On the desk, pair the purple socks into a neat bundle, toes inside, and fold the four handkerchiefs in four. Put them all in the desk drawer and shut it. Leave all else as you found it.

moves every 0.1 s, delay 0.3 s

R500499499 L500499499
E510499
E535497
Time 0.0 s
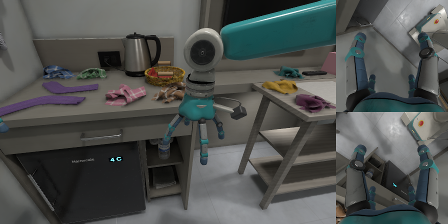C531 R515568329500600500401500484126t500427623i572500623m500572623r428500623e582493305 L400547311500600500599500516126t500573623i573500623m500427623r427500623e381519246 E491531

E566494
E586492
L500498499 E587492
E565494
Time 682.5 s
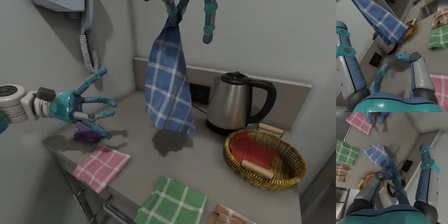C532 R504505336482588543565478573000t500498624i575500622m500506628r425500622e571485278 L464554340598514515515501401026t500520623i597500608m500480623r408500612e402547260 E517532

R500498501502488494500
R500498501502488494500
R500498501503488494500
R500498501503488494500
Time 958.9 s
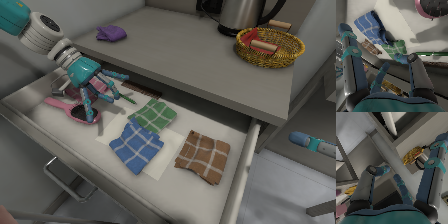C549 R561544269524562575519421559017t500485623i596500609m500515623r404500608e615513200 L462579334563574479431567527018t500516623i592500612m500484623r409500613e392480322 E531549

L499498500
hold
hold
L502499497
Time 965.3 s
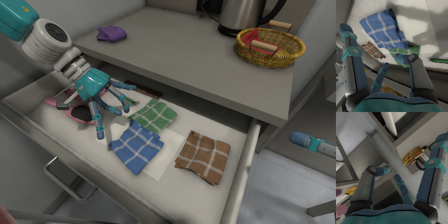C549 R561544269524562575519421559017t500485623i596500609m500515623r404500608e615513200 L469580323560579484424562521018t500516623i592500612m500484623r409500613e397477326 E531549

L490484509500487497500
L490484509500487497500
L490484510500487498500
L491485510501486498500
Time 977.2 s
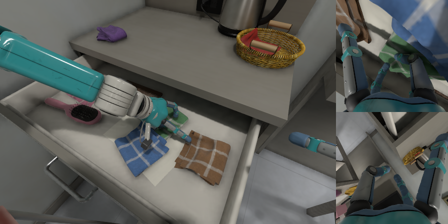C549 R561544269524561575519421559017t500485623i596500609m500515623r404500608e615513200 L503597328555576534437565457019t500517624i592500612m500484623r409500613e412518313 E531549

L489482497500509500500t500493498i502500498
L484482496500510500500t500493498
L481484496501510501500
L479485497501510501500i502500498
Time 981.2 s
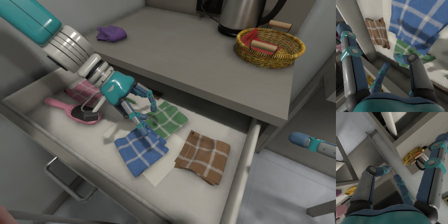C549 R561544269524562575519421559017t500485623i596500609m500515623r404500608e615513200 L489579318568572486428563471018t500516623i593500611m500484623r408500613e405484328 E531549

L522505493495494500500
L522506494495494500500
L522506495495494500500
L521506495495494501500
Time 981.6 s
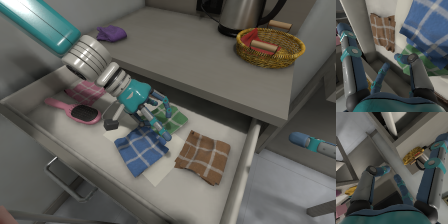C549 R561544269524562575519421559017t500485623i596500609m500515623r404500608e615513200 L499581315569572487431559459018t500516623i593500611m500484623r408500613e410491328 E531549

L519506496495495501500
L515504497496496500500
L511502498498497500500
L505501499499498500500
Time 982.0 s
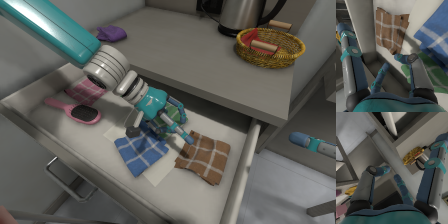C549 R561544269524562575519421559017t500485623i596500609m500515623r404500608e615513200 L508585312569571487434554448018t500516623i593500611m500484623r408500613e416498327 E531549

hold
hold
hold
L500500500
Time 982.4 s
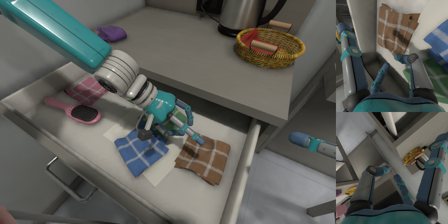C549 R561544269524562575519421559017t500485623i596500609m500515623r404500608e615513200 L512586312570571488437552443018t500516623i593500611m500484623r408500613e420501327 E531549

L500501500
hold
L500501499
hold
L499501500
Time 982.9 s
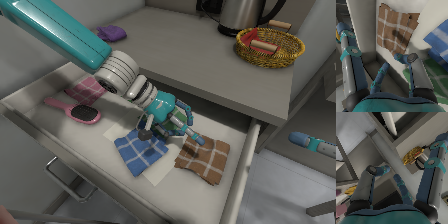C549 R561544269524562575519421559017t500485623i596500609m500515623r404500608e615513200 L512587312570571488437553443018t500516623i593500611m500484623r408500613e420502327 E531549

L499501500
L499501500
L500500500
L500501499
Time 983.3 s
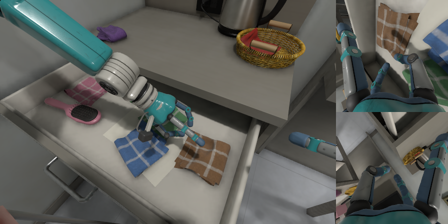C549 R561544269524562575519421559017t500485623i596500609m500515623r404500608e615513200 L512587312570571488437553443018t500516623i593500611m500484623r408500613e420502326 E531549

hold
L499501500
hold
L500501499
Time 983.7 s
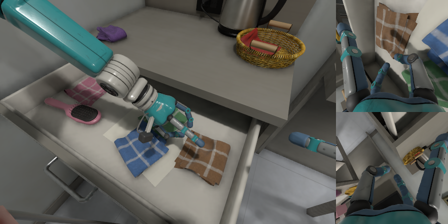C549 R561544269524562575519421559017t500485623i596500609m500515623r404500608e615513200 L512588312570571488437553443018t500516623i593500611m500484623r408500613e421503326 E531549

L500501499
L500501500
hold
L500500500
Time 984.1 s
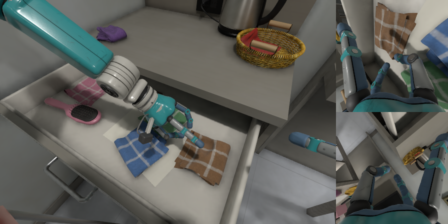C549 R561544269524562575519421559017t500485623i596500609m500515623r404500608e615513200 L512589312570571488437553443018t500516623i593500611m500484623r408500613e421503326 E531549

L500501499
L500501499
L500501500
hold
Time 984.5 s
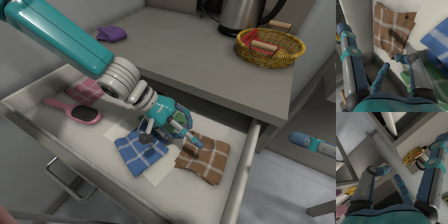C549 R561544269524562575519421559017t500485623i596500609m500515623r404500608e615513200 L512590312570571488437553443018t500516623i593500611m500484623r408500613e421504326 E531549

L499501500
Lr496500496
L500499500r495500495
Lr494500495
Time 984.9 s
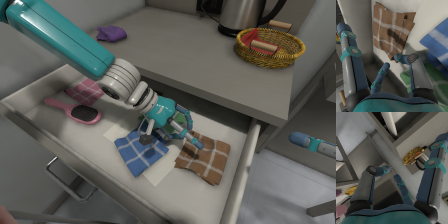C549 R561544269524562575519421559017t500485623i596500609m500515623r404500608e615513200 L512591312570571488437553443018t500516623i593500611m500484623r408500613e421504325 E531549

Lr494500494
Lr493500493
Lr494500493
Lr493500492
hold
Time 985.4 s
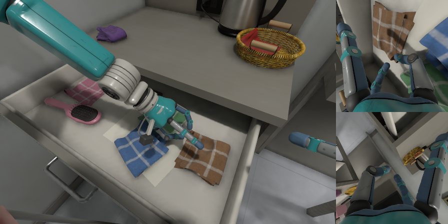C549 R561544269524562575519421559017t500485623i596500609m500515623r404500608e615513200 L512591312570571488436553443018t500516623i593500611m500484623r406500610e421505325 E531549

Lr494500493
Lr496500494
Lr497500495
Lr497500495
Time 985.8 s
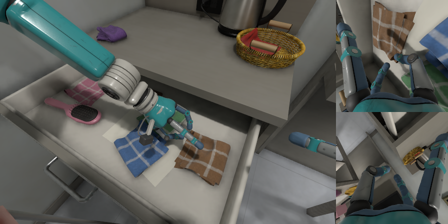C549 R561544269524562575519421559017t500485623i596500609m500515623r404500608e615513200 L512591312570571488436553443018t500516623i593500611m500484623r403500608e422505325 E531549

L500498499r497500495
L501499499r497500495
L502499499r498500498
L503499498r501500500
L504499498r501500501
L504499498r502500501
L504499498
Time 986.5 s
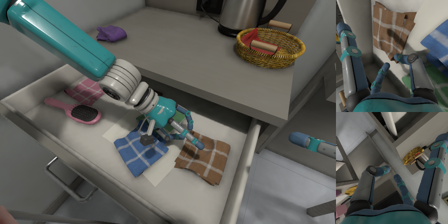C549 R561544269524562575519421559017t500485623i596500609m500515623r404500608e615513200 L513591312570571488436553443018t500516623i593500611m500484623r401500606e422505325 E531549

L504499498
L504499498r498500498
L503500498r497500497
L503500499r497500496
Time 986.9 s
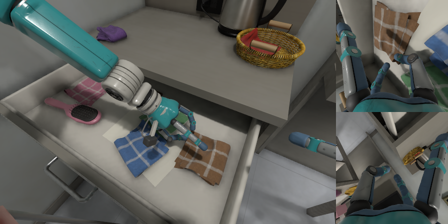C549 R561544269524562575519421559017t500485623i596500609m500515623r404500608e615513200 L514591311570571488437553443018t500516623i593500611m500484623r404500609e423505325 E531549

Lr497500496
Lr497500496
L500499499r497500496
Lr497500496
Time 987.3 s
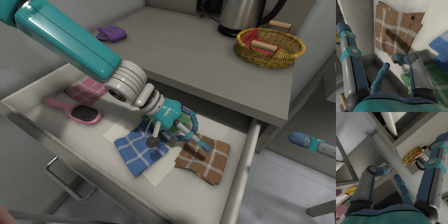C549 R561544269524561575519421559017t500485623i596500609m500515623r404500608e615513200 L516591311569571488436553444018t500516623i593500611m500484623r404500609e424506325 E531549

Lr497500495
Li503500497r496500495
Lr496500494
Lr495500493
L501499500r495500492
Lr494500492
L502499500r495500492
L503499500r495500492
L504499500r496500493
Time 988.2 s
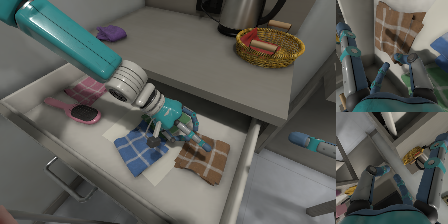C549 R561544269524562575519421559017t500485623i596500609m500515623r404500608e615513200 L516591311570571488436553443018t500516623i593500611m500484623r402500607e425506325 E531549

L504499500r496500494
L504499500r497500494
L503499500r497500495
L503499500r498500495
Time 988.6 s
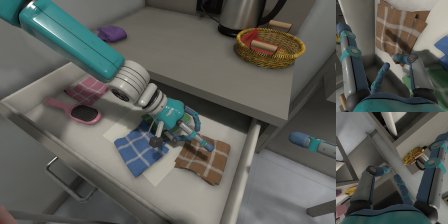C549 R561544269524562575519421559017t500485623i596500609m500515623r404500608e615513200 L518591311570571488437553443018t500516623i593500611m500484623r399500603e426506325 E531549

L504499500500500499500r498500496
L504499500r499500496
L504499499r499500497
L504499499r499500497
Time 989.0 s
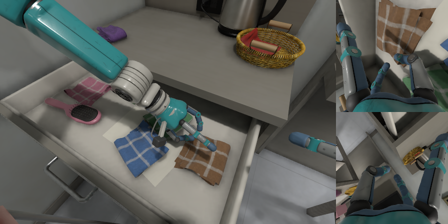C549 R561544269524562575519421559017t500485623i596500609m500515623r404500608e615513200 L519591311570571488437553443018t500516623i593500611m500484623r398500602e428506325 E531549

L503499500r499500497
L502500500499500500500r499500497
L502500500r499500497
Lr499500497
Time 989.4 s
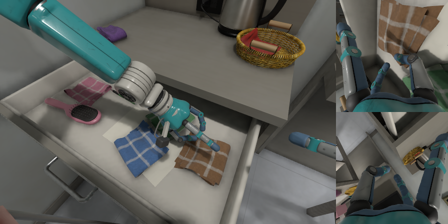C549 R561544269524562575519421559017t500485623i596500609m500515623r404500608e615513200 L521591311570570488437553443018t500516623i593500611m500484623r398500603e429507325 E531549

Lr499500497
Lr499500497
Lr499500497
L499498499r499500497
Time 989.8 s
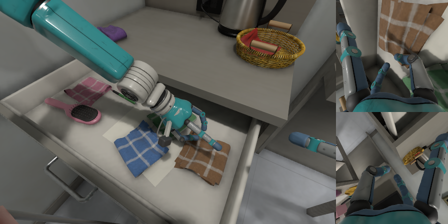C549 R561544269524561575519421559017t500485623i596500609m500515623r404500608e615513200 L522591311570570488437553443018t500516623i593500611m500484623r399500603e430507325 E531549

L499494498r499500497
L498488498r499500497
L497484499r501500501
L495482498502501499500r502500502
L490484499504503499500r502500502
L485486499505505500500
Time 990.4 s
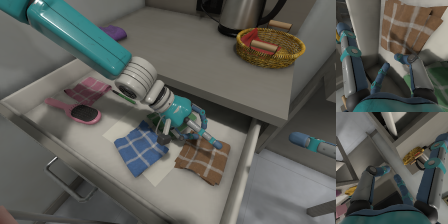C549 R561544269524562575519421559017t500485623i596500609m500515623r404500608e615513199 L521588311570570487437553443018t500516623i593500611m500484623r400500605e429505326 E531549

L480488501506506500500
L476489503507506499500r499500499
L472490505506506499500
L470491506506506499500
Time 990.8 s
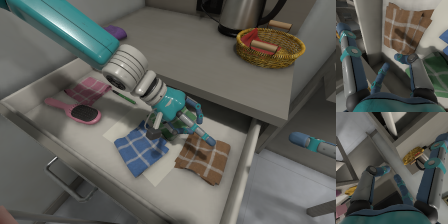C549 R561544269524562575519421559017t500485623i596500609m500515623r404500608e615513200 L516582311570571488434556450018t500516623i593500611m500484623r404500609e423501328 E531549

L469492507506505499500
L469494507506505500500
L471495508506506500500
L473495509506506500500
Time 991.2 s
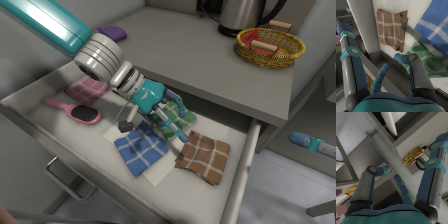C549 R561544269524562575519421559017t500485623i596500609m500515623r404500608e615513200 L506578313570571489431561460018t500516623i593500611m500484623r404500609e413494328 E531549

L475495509506506499500
L475495509506506499500
L475496509506507500500
L476496509506507500500
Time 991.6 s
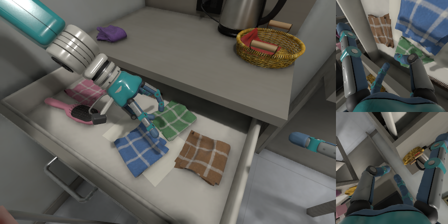C549 R561544269524562575519421559017t500485623i596500609m500515623r404500608e615513200 L491576317569572490428565474018t500516623i593500611m500484623r404500609e404487327 E531549

L476497510506507500500
L476497511506506500500
L476497511507506500500
L476497511507507500500
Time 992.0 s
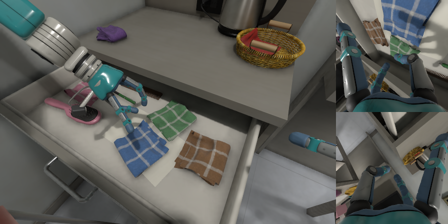C549 R561544269524562575519421559017t500485623i596500609m500515623r404500608e615513200 L480575322568572490427567487018t500516623i593500611m500484623r404500609e399481326 E531549

L477498511506506500500
L480498511505505500500
L483499508504504500500
L488499506503503500500
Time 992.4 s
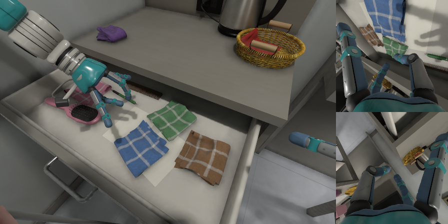C549 R561544269524562575519421559017t500485623i596500609m500515623r404500608e615513200 L470574327567573490426568502018t500516623i593500611m500484623r404500609e395475325 E531549

L494499503501502500500
hold
hold
hold
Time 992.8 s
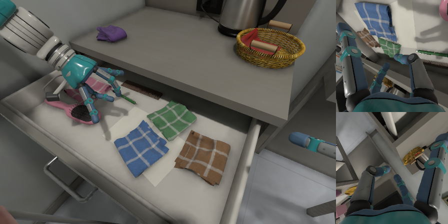C549 R561544269524562575519421559017t500485623i596500609m500515623r404500608e615513200 L463574331567574490427567510018t500516623i593500611m500484623r404500609e392473323 E531549

L503499499500498501500t500505500m500495500
L507500498500495501500t500508500m500492500
L511500497500492502500
L512502497501491503500
L514503497501489503500
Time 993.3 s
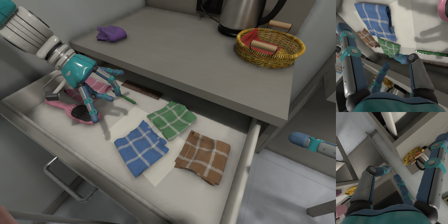C549 R561544269524562575519421559017t500485623i596500609m500515623r404500608e615513200 L464574331566574491426567509019t500516623i593500611m500484623r404500609e392473324 E531549

L515504496500488503500
L515504497500488503500
L515505498500488503500
L514506498500488503500
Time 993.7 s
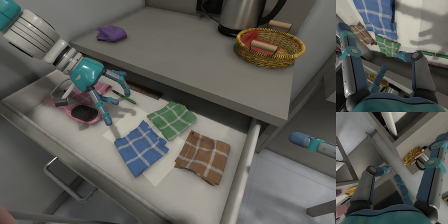C549 R561544269524562575519421559017t500485623i596500609m500515623r404500608e615513200 L469576330564577500423564499033t500523623i594500611m500477623r404500609e392477323 E531549

L514506498500488503500
L513507499500488503500e508519499
L513508500500488503500e510519500
L512509501499488503500e511520499
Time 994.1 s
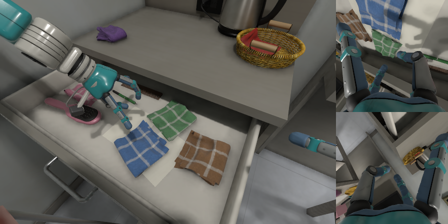C549 R561544269524562575519421559017t500485623i596500609m500515623r404500608e615513200 L476579329559580511422560484034t500523623i594500611m500477623r404500609e392485321 E531549

L512510500499488502500e512521498
L512511501499488502500
L511513501499488503500
L511512502499488503500
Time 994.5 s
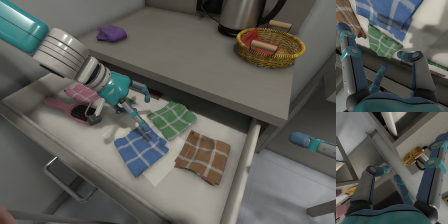C549 R561544269524562575519421559017t500485623i596500609m500515623r404500608e615513200 L481583329553582521424557469034t500523623i594500611m500476623r404500609e396494321 E531549

L509512502499490502500
L507509501499492501500
L505507501500494501500
L502503501500497501500
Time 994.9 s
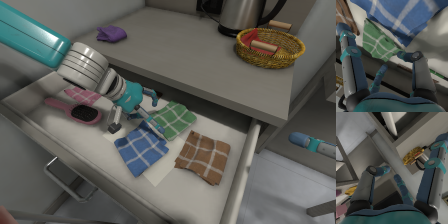C549 R561545269524562575519421559017t500485623i596500609m500515623r404500608e615513199 L486589330545585529429553454034t500523623i594500611m500476623r404500609e402503320 E531549

hold
hold
hold
hold
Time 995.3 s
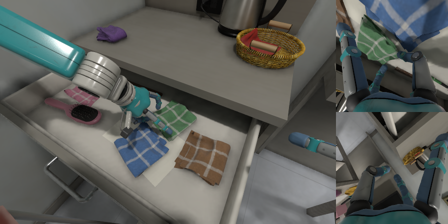C549 R561545269524562575519421559017t500485623i596500609m500515623r404500608e615513199 L488592331541586532432552448034t500523623i594500611m500476623r404500609e406507318 E531549

L500499499
L500500499
L500501499
L500501499
L500501499
L500501499
